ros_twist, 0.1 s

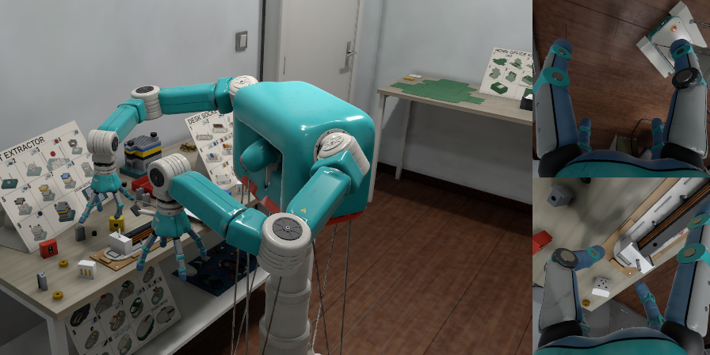R 498 -215 133, 1 0 -100, -48 87 0, 55, tips 0 -34 123, 92 0 112, 0 35 123, -92 0 112. L 439 224 218, 0 0 -100, 0 -100 0, 126, tips 0 73 123, 73 0 123, 0 -73 123, -73 0 123. Base. Camera 741 1260 912, -41 -81 -41, -90 44 4

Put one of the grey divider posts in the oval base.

right_twist: {linear: {x: 0.146, y: -0.201, z: -0.013}, angular: {x: 0.19, y: -0.33, z: 0.00}}
right_gripper: {position: 0.042}
right_thumb: {thumb_x: 0.000, thumb_y: 0.090, thumb_z: -0.010}
right_index: {index_x: -0.020, index_y: 0.000, index_z: 0.022}
right_middle: {middle_x: 0.000, middle_y: -0.108, middle_z: -0.020}
right_ring: {ring_x: 0.020, ring_y: 0.000, ring_z: 0.022}
left_twist: {linear: {x: 0.000, y: 0.000, z: 0.000}, angular: {x: 0.00, y: 0.00, z: 0.00}}
left_gripper: {position: 0.126}
left_thumb: {thumb_x: 0.000, thumb_y: 0.000, thumb_z: 0.000}
left_index: {index_x: 0.000, index_y: 0.000, index_z: 0.000}
left_middle: {middle_x: 0.000, middle_y: 0.000, middle_z: 0.000}
left_ring: {ring_x: 0.000, ring_y: 0.000, ring_z: 0.000}
cmd_vel: {linear: {x: 0.000, y: 0.000}, angular: {z: 0.00}}
